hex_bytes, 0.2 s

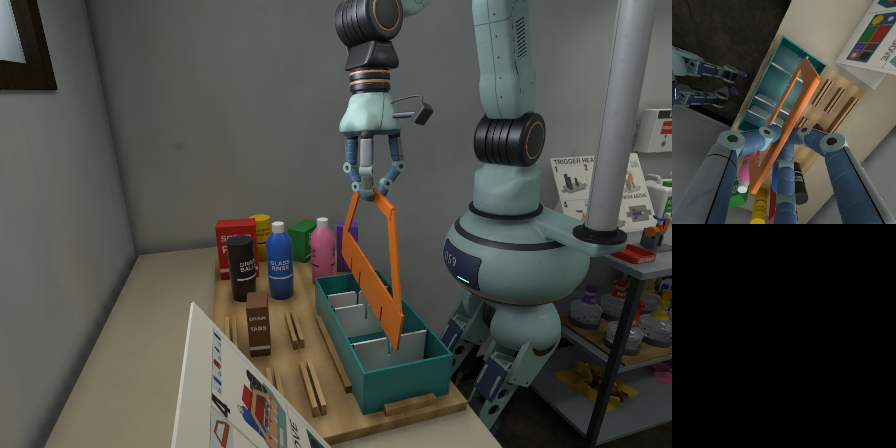R 57 151 573, 4 99 -11, -96 1 -28, 3, tips 0 -11 145, 6 6 144, -5 6 143. Base. Camera 455, 0 33 94, 100 0 0

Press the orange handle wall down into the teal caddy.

7FC7F07AE7FD8DB7FCCD0800800800800800800800800800800800800
